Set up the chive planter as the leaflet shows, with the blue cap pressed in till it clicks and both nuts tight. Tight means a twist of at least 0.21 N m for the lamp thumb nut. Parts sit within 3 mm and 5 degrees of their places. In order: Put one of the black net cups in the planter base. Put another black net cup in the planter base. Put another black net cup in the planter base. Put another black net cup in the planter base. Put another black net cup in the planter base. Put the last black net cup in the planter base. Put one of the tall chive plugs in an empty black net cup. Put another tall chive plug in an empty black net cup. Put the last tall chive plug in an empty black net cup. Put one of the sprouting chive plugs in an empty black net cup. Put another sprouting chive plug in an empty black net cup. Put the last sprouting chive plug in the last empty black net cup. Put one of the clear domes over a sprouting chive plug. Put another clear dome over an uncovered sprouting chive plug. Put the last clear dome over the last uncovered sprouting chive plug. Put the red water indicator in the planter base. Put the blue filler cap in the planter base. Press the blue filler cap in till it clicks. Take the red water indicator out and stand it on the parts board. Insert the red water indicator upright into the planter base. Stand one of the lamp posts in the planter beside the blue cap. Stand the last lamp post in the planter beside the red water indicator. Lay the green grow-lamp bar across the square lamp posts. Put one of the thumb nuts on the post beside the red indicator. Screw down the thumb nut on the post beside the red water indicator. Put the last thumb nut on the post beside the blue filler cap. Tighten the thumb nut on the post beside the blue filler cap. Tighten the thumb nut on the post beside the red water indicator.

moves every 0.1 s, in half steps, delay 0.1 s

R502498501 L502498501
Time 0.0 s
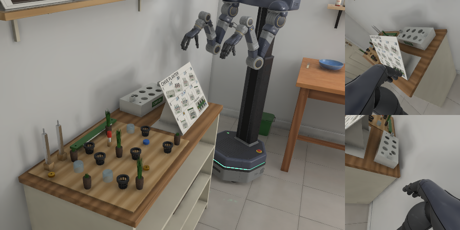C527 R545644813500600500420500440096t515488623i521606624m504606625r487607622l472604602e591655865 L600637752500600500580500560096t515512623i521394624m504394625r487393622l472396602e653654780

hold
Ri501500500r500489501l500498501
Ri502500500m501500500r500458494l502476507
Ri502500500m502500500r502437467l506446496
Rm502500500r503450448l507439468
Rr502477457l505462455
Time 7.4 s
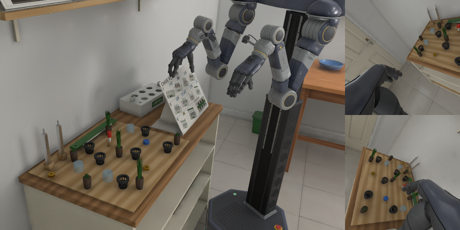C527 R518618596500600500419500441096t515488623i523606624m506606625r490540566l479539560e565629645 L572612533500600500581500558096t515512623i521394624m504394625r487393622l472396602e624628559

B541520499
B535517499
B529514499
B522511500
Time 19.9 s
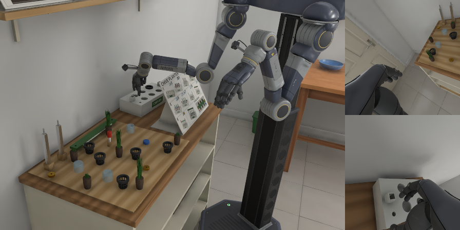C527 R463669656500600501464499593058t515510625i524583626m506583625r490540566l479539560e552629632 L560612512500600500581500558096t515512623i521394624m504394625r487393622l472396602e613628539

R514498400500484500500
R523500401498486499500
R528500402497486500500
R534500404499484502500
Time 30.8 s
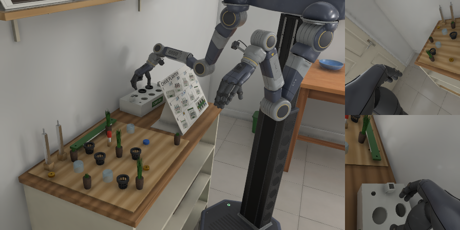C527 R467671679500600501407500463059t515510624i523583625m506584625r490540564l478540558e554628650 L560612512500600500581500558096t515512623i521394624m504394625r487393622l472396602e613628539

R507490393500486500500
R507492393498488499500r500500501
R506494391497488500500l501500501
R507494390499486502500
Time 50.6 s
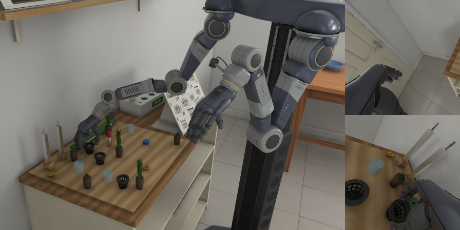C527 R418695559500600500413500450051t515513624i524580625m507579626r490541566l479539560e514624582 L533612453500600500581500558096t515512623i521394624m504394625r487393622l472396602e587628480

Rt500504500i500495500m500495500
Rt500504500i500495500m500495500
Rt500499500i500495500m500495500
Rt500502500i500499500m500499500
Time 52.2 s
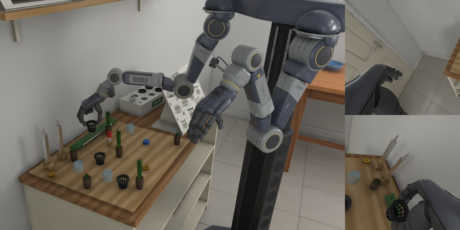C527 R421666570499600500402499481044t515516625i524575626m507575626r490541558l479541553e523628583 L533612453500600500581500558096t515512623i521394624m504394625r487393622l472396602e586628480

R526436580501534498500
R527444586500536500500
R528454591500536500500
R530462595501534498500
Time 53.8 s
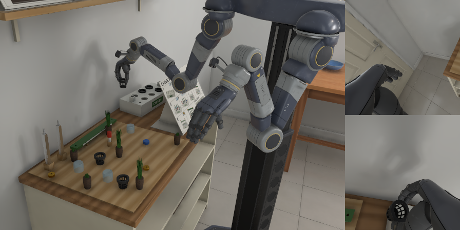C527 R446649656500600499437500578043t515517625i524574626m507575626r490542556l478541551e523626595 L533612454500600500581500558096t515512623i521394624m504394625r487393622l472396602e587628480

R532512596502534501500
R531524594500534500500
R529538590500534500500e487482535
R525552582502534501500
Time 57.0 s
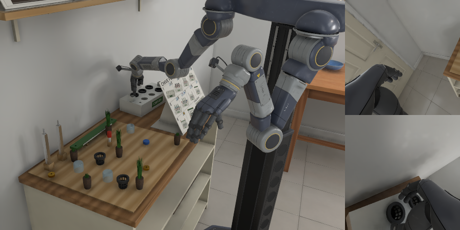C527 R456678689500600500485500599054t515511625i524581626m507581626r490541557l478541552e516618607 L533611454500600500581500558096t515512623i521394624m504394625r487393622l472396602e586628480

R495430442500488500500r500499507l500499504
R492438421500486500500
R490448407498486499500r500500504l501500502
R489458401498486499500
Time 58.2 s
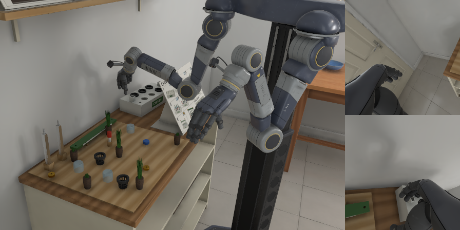C527 R447655627500600500456499590059t515510625i524584626m507583626r490540566l478539559e531631583 L533612453500600500581500558096t515512623i521394624m504394625r487393622l472396602e586628480

R488498396500486500500
R487500395498486499500
R487504395498486499500
R488508396500486500500
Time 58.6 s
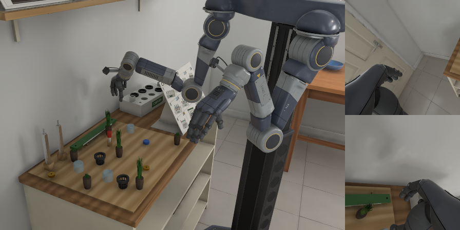C527 R443656603500600500446500584059t515510625i524584626m507583626r490540566l478539559e532631580 L533612453500600500581500558096t515512623i521394624m504394625r487393622l472396602e587628480

R488510396499484502500
R488512396497484500500
R487516397498486499500
R487518397500486500500
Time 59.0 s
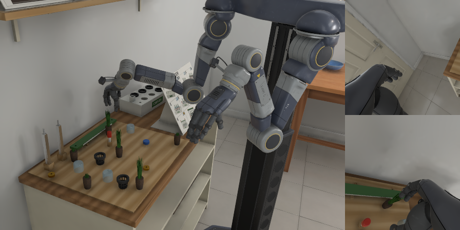C527 R440659580500600500437500578059t515510625i524584626m507583626r490540566l478539559e531631577 L533612453500600500581500558096t515512623i521394624m504394625r487393622l472396602e587628480

R487524397500486500500
R488530400500486500500
R488534403499486502500
R488540406499486502500
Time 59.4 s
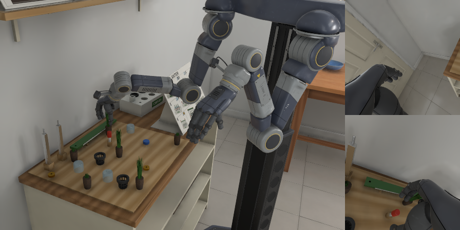C527 R437666558500600501429499571059t515510625i524584626m507583626r490540566l478539559e526630573 L533612453500600500581500558096t515512623i521394624m504394625r487393622l472396602e587628480

R489552411498486499500
R491560423498486499500
R495564445499488502500
R497562466499490502500
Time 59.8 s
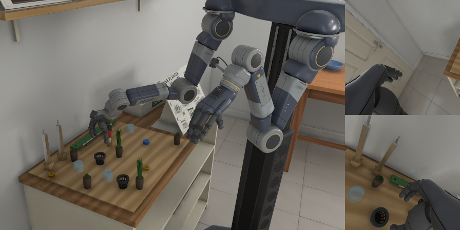C527 R434679541500600501422500563059t515510625i524584626m507583626r490540566l478539559e522627568 L533612453500600500581500558096t515512623i521394624m504394625r487393622l472396602e587628480

R500536486e490496500
R502510497
hold
hold
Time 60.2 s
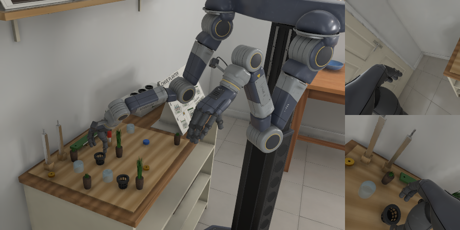C527 R434684539500600500421500561059t515510625i524584626m507583626r490540566l478539559e521627568 L533612453500600500581500558096t515512623i521394624m504394625r487393622l472396602e587628480

R503498502
hold
R502510504
R504532505
R505544506
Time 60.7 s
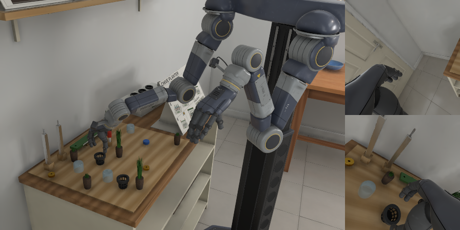C527 R434686539500600500421500561059t515510625i524584626m507583626r490540566l478539559e521627568 L533612453500600500581500558096t515512623i521394624m504394625r487393622l472396602e587628480

R505542503
R502530501
hold
R503500500
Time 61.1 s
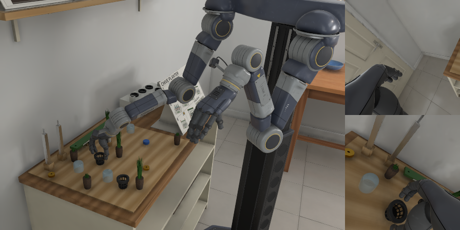C527 R434695540500600500421500561059t515510625i524584626m507583626r490540566l478539559e520627567 L533612453500600500581500558096t515512623i521394624m504394625r487393622l472396602e587628480

hold
hold
hold
Rt500504500i500496500m500495500
Rt500505500i500495500
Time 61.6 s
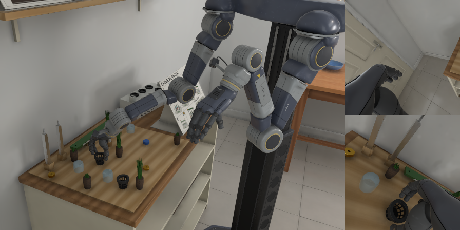C527 R434695540500600500421500561057t515511625i524583626m507582626r490540566l478539559e520627567 L533612453500600500581500558096t515512623i521394624m504394625r487393622l472396602e587628480

Ri500495500m500494500
Rt500504500i500495500m500494500
Rt500504500i500495500m500494500
Rt500504500i500495500m500494500
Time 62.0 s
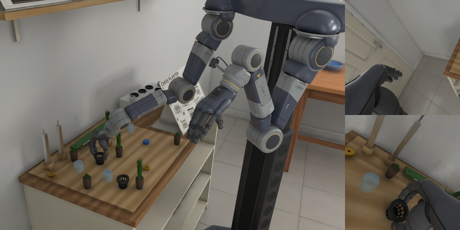C527 R434695540500600500421500561046t515515625i524576626m507575626r490540566l478539559e520627567 L533612453500600500581500558096t515512623i521394624m504394625r487393622l472396602e587628480

Rt499500500i500499500m500499500
Rt500505499i499498499m500498498r500500499
Rt500510498i499497499m500496498r500500497l501500498
hold
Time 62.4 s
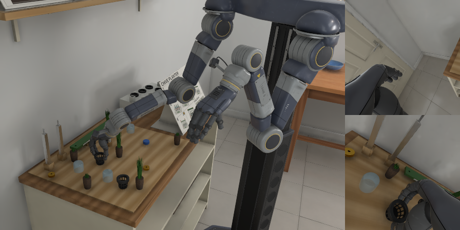C527 R434695540500600500421500561044t515515624i524575625m507574625r490540565l479539559e520627567 L533612453500600500581500558096t515512623i521394624m504394625r487393622l472396602e587628480

R502496501i500496500m500495499r500500497l501500497
R502486501r500500497
R502470504r500500497l500500498
R501442513500506500500r500500497l500500498
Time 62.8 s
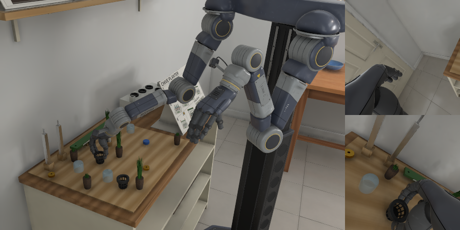C527 R434691540500600500421500561044t515516624i524575626m507574625r490540561l479540555e521627568 L533612453500600500581500558096t515512623i521394624m504394625r487393622l472396602e587628480

R497420528500514500500
R492414549500520500500r500501497l500501498
R488420568500520500500
R486430581500520500500
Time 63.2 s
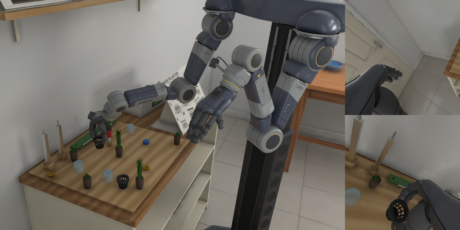C527 R432674550500600500430500571044t515516624i524575626m507574625r490540558l479540553e521627570 L533612453500600500581500558096t515512623i521394624m504394625r487393622l472396602e587628480

R487440591500520500500t501509499m499495499r500501498l500501498
R486448596500520500500
R488454597501520498500
R491458599503520500500i499495499r499502499
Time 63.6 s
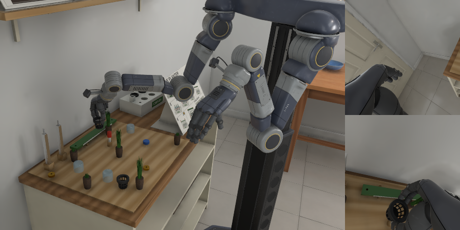C527 R429662571500600499441500581044t516516624i524575626m506574625r490541556l478541551e519627574 L533612453500600500581500558096t515512623i521394624m504394625r487393622l472396602e587628480

R492462600502522501500
R494466601500522500500e481490526
R499470605500520500500
R502474607502520501500
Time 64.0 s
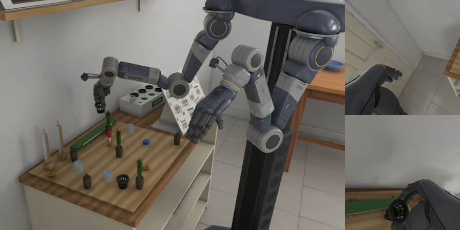C527 R427655594500600500455500589044t516516624i523575625m506574625r490543556l478541551e515625579 L533612453500600500581500558096t515512623i521394624m504394625r487393622l472396602e587628480

R506478605502520501500
R512480604500520500500
R519480604500520500500
R525484603502520501500
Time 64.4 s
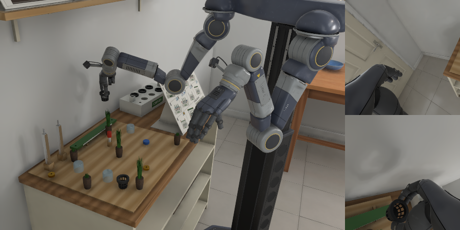C527 R429651617500600499470501595044t516516624i523575625m506574625r490543556l478541551e513623584 L533612453500600500581500558096t515512623i521394624m504394625r487393622l472396602e587628480

R530488602502520501500
R537490600500520500500
R542492599500520500500t499509499
R548494598502520501500
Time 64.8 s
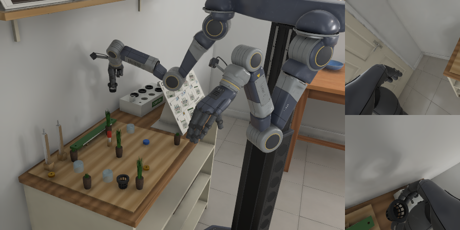C527 R436649640500600499485501599044t515516624i523575625m506574625r490543556l478541551e513622590 L533612454500600500581500558096t515512623i521394624m504394625r487393622l472396602e587628480

R552498596502522501500
R557502592500522500500e508496533
R562506588500520500500
R565510585500520500500
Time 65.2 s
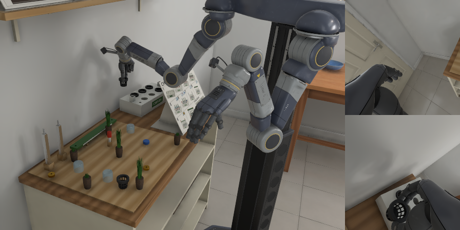C527 R448650661499600499501501600044t515516624i523575625m506574625r490543556l478541551e514621597 L533612453500600500581500558096t515512623i521394624m504394625r487393622l472396602e587628480

R567514585501520498500
R570520582503520500500
R569524579502520501500
R571530575500520500500
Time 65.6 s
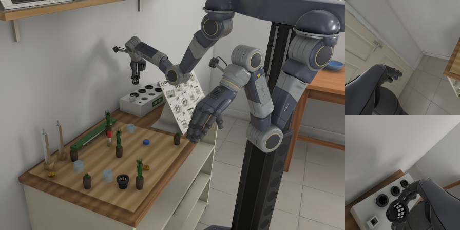C527 R463654680500600500516500599044t515516624i523575625m506574625r490543556l478541551e517621602 L533612453500600500581500558096t515512623i521394624m504394625r487393622l472396602e587628480

R571534573500520500500
R569546569502520501500
R562556561502520501500
R546564545502518501500
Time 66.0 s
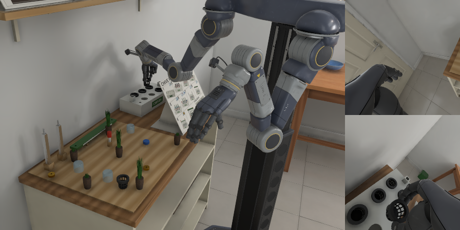C527 R478665695499600499531501595044t515516624i523575625m506574625r490543556l478541551e519619608 L533611454500600500581500558096t515512623i521394624m504394625r487393622l472396602e586628480

R529562528503516500500
R515538510
R504510501500502500500
hold
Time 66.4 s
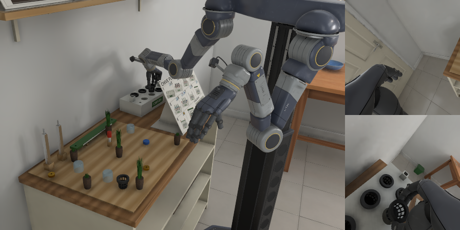C527 R481674699500600500538500592044t515516624i523575625m506574625r490543556l478541551e519617611 L533612454500600500581500558096t515512623i521394624m504394625r487393622l472396602e586628480

hold
hold
hold
R504514498
R504528498
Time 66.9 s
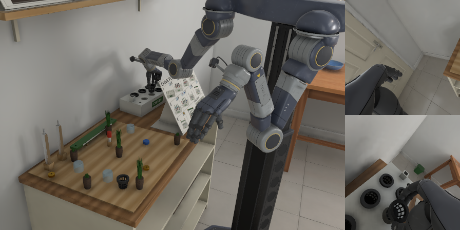C527 R481674699500600500538500592044t515516624i523575625m506574625r490543556l478541551e519617611 L533612453500600500581500558096t515512623i521394624m504394625r487393622l472396602e586628480

R504534498
R503534500
R503532500
R504524498
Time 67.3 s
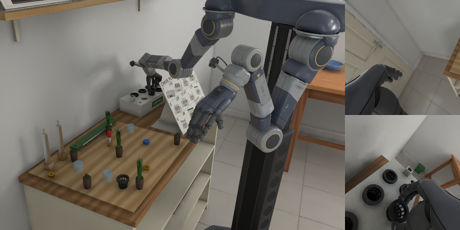C527 R481682699500600500538500592044t515516624i523575625m506574625r490543556l478541551e519617612 L533612453500600500581500558096t515512623i521394624m504394625r487393622l472396602e586628480

R504512498
hold
hold
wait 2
R503496500t501504500i500498500m500498500
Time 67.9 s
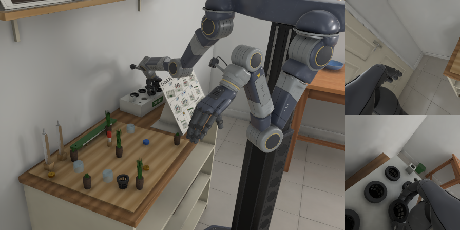C527 R481685698500600500538500592044t515516624i523575625m506574625r490543556l478541551e519617612 L533612453500600500581500558096t515512623i521394624m504394625r487393622l472396602e586628480

Rt500501500i500499500m500499500
R503496500t500499500i500502500m500501500
R503492500t500498500i500503500m500503500
R503482500t500496500i500504500m500504500
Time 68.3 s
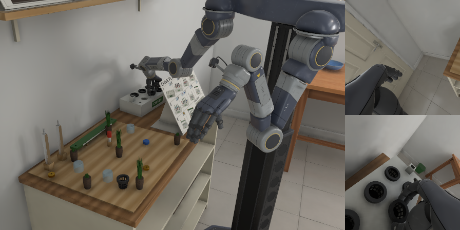C527 R481684698500600500538500592047t515514624i524577625m506575626r490543556l478541551e519617612 L533612454500600500581500558096t515512623i521394624m504394625r487393622l472396602e586628480

R503476500t500494500i500506500m500508500r500499502l500499501
R503482500t500497500i500505500r501497503l501497503
Rr500498506l501498505
Rr500499504
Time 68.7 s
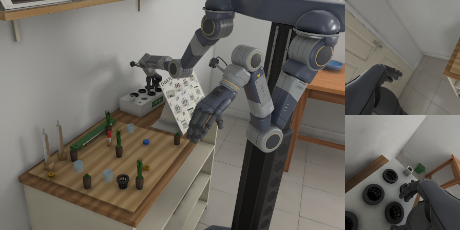C527 R481681698500600500538500592058t515510624i524582625m506583626r490540559l479539554e519617611 L533612453500600500581500558096t515512623i521394624m504394625r487393622l472396602e586628480

Ri500501500r500500503l500500502
R502494497500498500500r500500502l500500502
R499472484500486500500r500500502
R495448469500472500500r500500502
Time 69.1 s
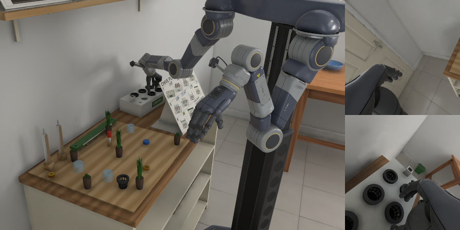C527 R481678697500600500534500594059t515510624i524583625m506583626r490540563l478539557e520619609 L533611454500600500581500558096t515512623i521394624m504394625r487393622l472396602e586628480

R491444454502464501500r500500502l501500502
R487452442500462500500r500500502
R483460434500462500500r500500502
R483466431500464500500l500500501e536524464
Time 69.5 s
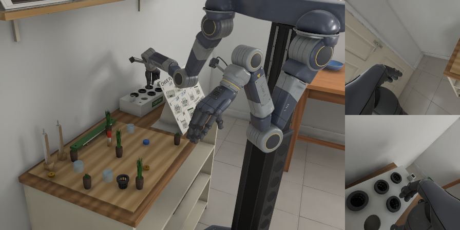C527 R478668685500600501506499600059t515510624i524583625m506583626r490540565l479539559e527627598 L533612453500600500581500558096t515512623i521394624m504394625r487393622l472396602e586628480

R484474430500464500500
R484476430497464500500
R483478427497462500500
R483480427500464500500
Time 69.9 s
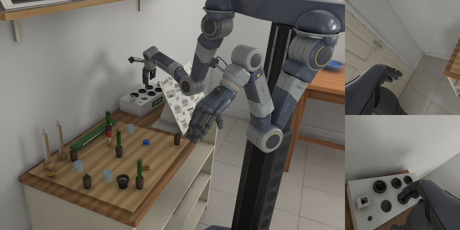C527 R473662669500600500478500598059t515510624i524583625m506583626r490540566l479539560e535631591 L533612454500600500581500558096t515512623i521394624m504394625r487393622l472396602e587628480

R483482427500464500500
R485484425499464502500
R485486425499464502500
R485488425498462499500
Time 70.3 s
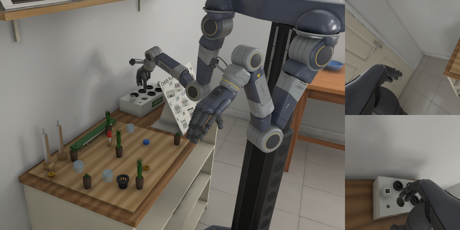C527 R469659653499600501452499588059t515510624i524583625m506583626r490540566l479539560e541633584 L533612453500600500581500558096t515512623i521394624m504394625r487393622l472396602e587628480

R487488425498462499500
R487490425500464500500
R487490425499464502500
R487492425499464502500
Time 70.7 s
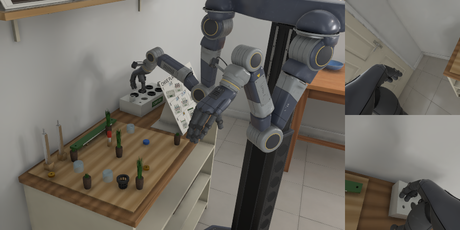C527 R465657636500600500429499570059t515510624i524583625m506583626r490540566l479539560e547634580 L533612453500600500581500558096t515512623i521394624m504394625r487393622l472396602e587628480

R489494423500464500500
R490494421500462500500
R490494424498462499500
R493496424498464499500
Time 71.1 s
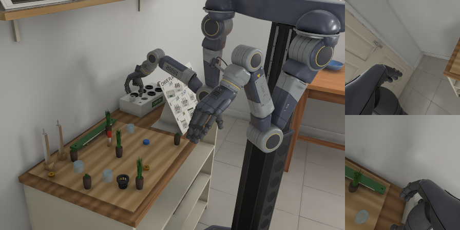C527 R463655618500600501412500547059t515510624i524583625m506583626r490540566l479539560e551634577 L533612453500600500581500558096t515512623i521394624m504394625r487393622l472396602e587628480

R493498424499464502500
R494500422499464502500
R496500423500464500500
R496500423500462500500
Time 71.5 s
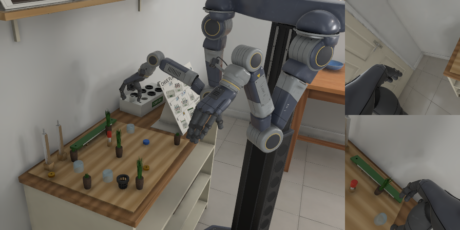C527 R461656601500600501402499521059t515510624i524583625m506583626r490540566l479539560e555634575 L533612453500600500581500558096t515512623i521394624m504394625r487393622l472396602e587628480

R497500424500462500500
R499502423498464499500
R499502423498464499500
R500504424499464502500
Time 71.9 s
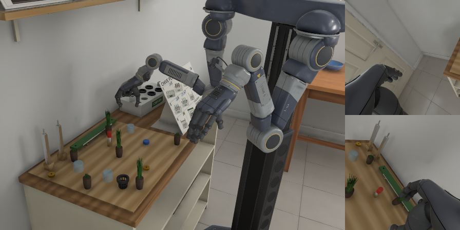C527 R460656584500600501400500492059t515510624i524583625m506583626r490540566l479539560e556634576 L533612453500600500581500558096t515512623i521394624m504394625r487393622l472396602e587628480

R501504422499464502500
R501506422500464500500
R503506424500462500500
R503508424500462500500
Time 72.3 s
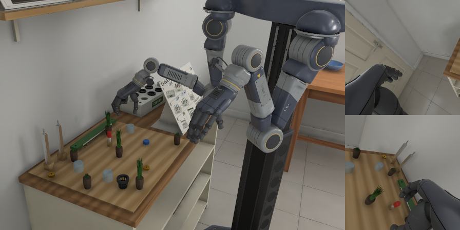C527 R460658566500600501407500464059t515510624i524583625m506583626r490540566l479539560e555634577 L533612453500600500581500558096t515512623i521394624m504394625r487393622l472396602e587628480

R505510425500464500500
R506510423497464500500
R506510423497464500500
R507512424500464500500
